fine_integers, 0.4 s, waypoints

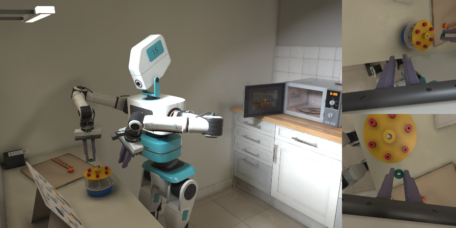R 403 -119 151, 0 0 -100, 86 -51 0, 24. L 390 181 223, 0 -50 -87, 1 -87 50, 20. Base. Camera 1006 1203 778, -64 -72 -27, -74 67 -3
40341,-11854,15114,27215,15603,25,2365,39019,18094,22274,26168,106,11,1995,0,0,0

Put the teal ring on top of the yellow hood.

40677,-5188,16875,26514,16943,10,2166,39042,18098,22258,26155,106,8,1995,-15,5,-1
